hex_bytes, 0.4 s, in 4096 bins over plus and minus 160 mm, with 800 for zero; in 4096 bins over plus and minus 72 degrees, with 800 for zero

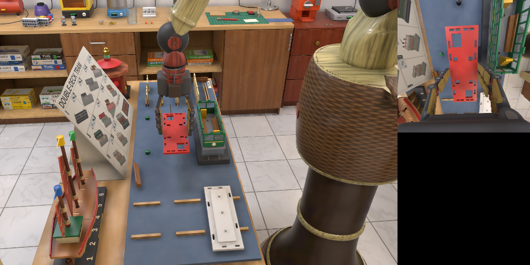R -65 584 896, -1 100 0, 100 1 10, 73. Base. Camera 711, 1 56 83, 100 -1 0

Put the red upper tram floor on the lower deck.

B56B56677800800800895800800800
